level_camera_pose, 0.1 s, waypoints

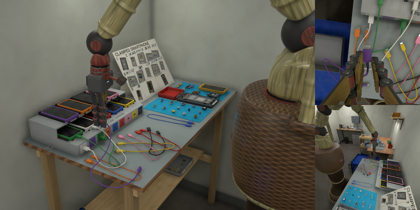R -194 492 980, -4 100 3, 33 -1 94, 14. Base. Camera 662, 0 40 91, 100 -1 0
R451623495496600503533499594014 B500500500

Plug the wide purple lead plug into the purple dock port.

R448635507493600505546499589000
